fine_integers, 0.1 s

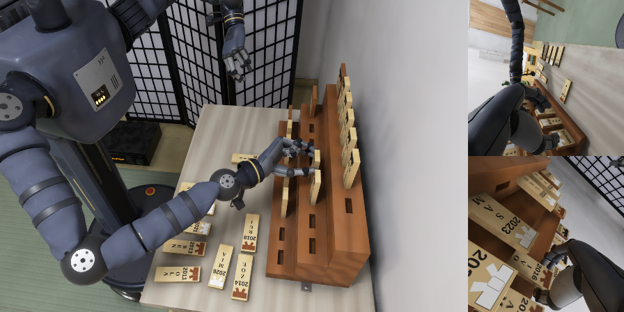R 676 32 981, 97 23 -1, -23 97 -1, 40, tips 15 20 124, 23 74 125, 6 74 125, -10 42 56, -22 42 52. L 408 303 997, 54 -6 -84, 10 99 0, 44, tips 15 -17 124, 24 -76 125, 7 -76 125, -9 -40 66, -21 -39 59. Base. Camera 708 -489 1585, -27 60 -76, 93 36 -5
67602,3173,98056,-1900,15758,1705,3978,1473,1953,12433,2304,7441,12531,557,7419,12535,-967,4221,5647,-2204,4177,5151,40759,30315,99731,1283,25707,-400,4392,1517,-1711,12430,2423,-7577,12513,663,-7630,12523,-947,-4043,6561,-2101,-3915,5921,0,0,0

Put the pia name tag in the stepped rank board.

66632,3024,98220,-1957,16316,1679,4419,1473,1753,12433,2304,7541,12531,554,7721,12531,-971,4147,6015,-2104,3977,5651,40745,30318,99739,1284,25700,-399,4390,1522,-1682,12428,2422,-7615,12508,660,-7622,12520,-950,-4017,6505,-2112,-3946,5882,-2,-15,-3
